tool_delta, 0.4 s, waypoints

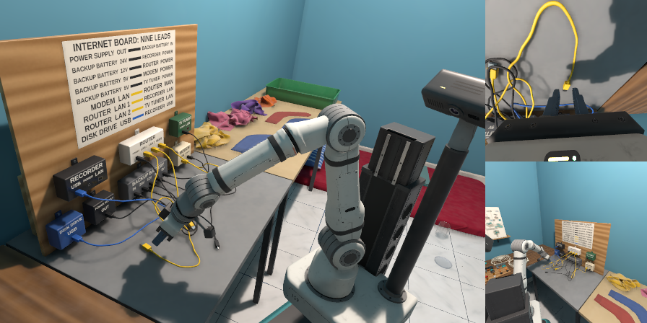R -171 637 704, -51 84 15, -30 -1 -95, 24. Base. Camera 1457, 5 47 88, 100 -10 0

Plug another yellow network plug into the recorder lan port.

R482498507500499499500 B500500500
